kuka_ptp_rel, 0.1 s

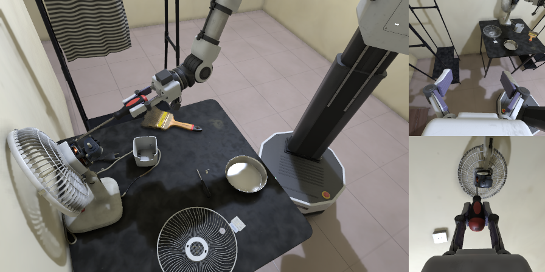R joints 109 49 76 -13 50 -10, 651 -730 1053, 81 -55 -21, 56 83 -3, 25. L joints 151 45 120 60 -23 40, 545 274 1194, 51 -69 -51, -81 -58 -2, 96. Torso joints 797. Camera 1068 -445 1533, -63 -12 -77, -30 95 10

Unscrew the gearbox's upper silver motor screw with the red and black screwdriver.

R: PTP_REL {A1 0.03, A2 -0.07, A3 -0.26, A4 0.05, A5 -0.43, A6 -10.52}
R: GRIP(0.7)
